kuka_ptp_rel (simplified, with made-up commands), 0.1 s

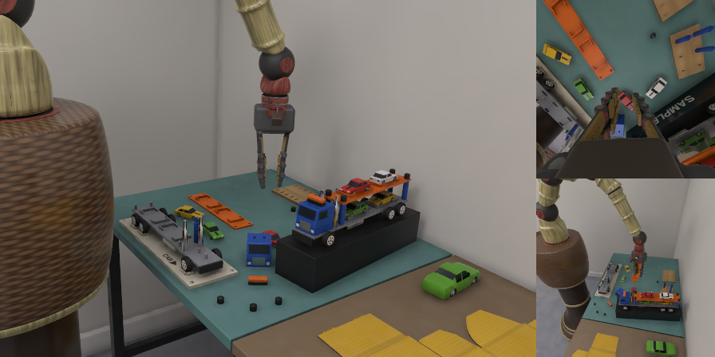R joints 15 30 43 79 0 28 -62, 588 -144 145, 0 0 -100, 74 -67 0, 27. Torso joints 399. Base. Camera -354 -944 573, 72 62 -33, 66 -75 4

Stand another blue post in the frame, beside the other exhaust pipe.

PTP_REL {A1 -0.33, A2 3.84, A3 -2.29, A4 -4.34, A5 0.19, A6 2.96, A7 1.21}
